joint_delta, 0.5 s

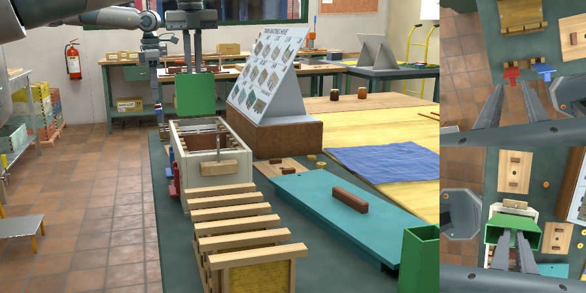R joints 103 -1 -91 82 -77 91 2, 569 131 257, 0 0 -100, 99 -16 0, 11. L joints 111 73 -118 100 -86 81 16, 538 533 144, 0 0 -100, -16 -99 0, 36. Torso joints 756. Base. Camera 253 -933 393, 32 90 -29, 94 -35 -3

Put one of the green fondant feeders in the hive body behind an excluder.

R479502488506484482506496 B500500500
